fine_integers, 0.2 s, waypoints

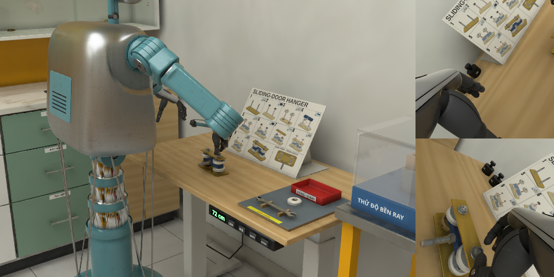R 411 -152 79, -1 0 -100, 85 53 -1, 10, tips 18 29 106, 18 65 108, 6 44 74. L 418 199 143, 0 0 -100, -93 36 0, 96, tips 15 12 123, 21 -106 124, 4 -106 125. Base. Camera -779 -1623 749, 58 76 -31, 79 -61 0
41124,-15156,7917,-15158,-27490,100,975,1756,2936,10595,1754,6452,10761,636,4370,7391,41766,19899,14279,-17795,25867,-7,9600,1514,1199,12309,2121,-10567,12424,412,-10621,12529,0,0,0

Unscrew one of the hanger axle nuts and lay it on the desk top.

41123,-15156,6917,-15172,-27483,-35,834,1760,2998,10666,1782,6378,10817,639,4368,7364,41804,19918,14322,-17951,25794,67,9600,1514,1198,12310,2122,-10566,12424,411,-10620,12530,-56,4,-2
